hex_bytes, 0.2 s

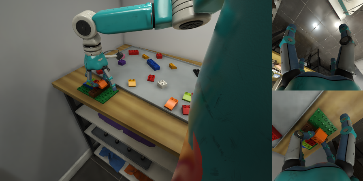R -144 316 431, 0 100 1, -57 1 -82, 25, tips 0 -19 122, 75 0 122, 0 20 122, -83 0 119. L -295 189 -511, 0 100 0, 53 0 85, 126, tips 0 73 123, 73 0 123, 0 -73 123, -73 0 123. Base. Head -58 40. Camera 374, 0 64 77, 100 0 0

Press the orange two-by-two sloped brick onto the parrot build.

7F17F982E800800800EAC800800800800800800800800800800800800800800800800800800000800800800800800800800800800800800800800800800800800
